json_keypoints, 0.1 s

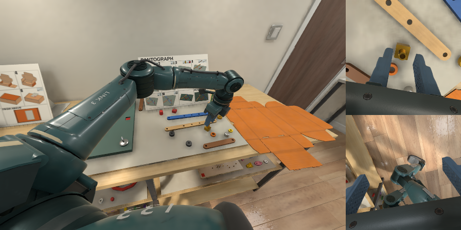R 248 -431 112, 0 0 -100, -84 -55 0, 110. L 547 37 65, 7 16 -98, 91 -42 0, 32. Base. Camera 108 34 427, 72 31 -63, 40 -92 0
{"right": {"points": [247.4, -430.9, 231.9, 301.9, -395.0, 112.0, 193.2, -466.3, 111.7]}, "left": {"points": [537.7, 18.1, 183.3, 570.1, 26.2, 65.1, 523.1, 47.9, 65.1]}, "base": [0.0, 0.0, 0.000]}

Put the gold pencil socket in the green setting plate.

{"right": {"points": [247.3, -431.0, 232.1, 301.8, -395.1, 112.3, 193.1, -466.3, 112.0]}, "left": {"points": [537.5, 18.6, 171.7, 569.8, 26.6, 53.6, 522.9, 48.4, 53.5]}, "base": [0.0, 0.1, 0.000]}
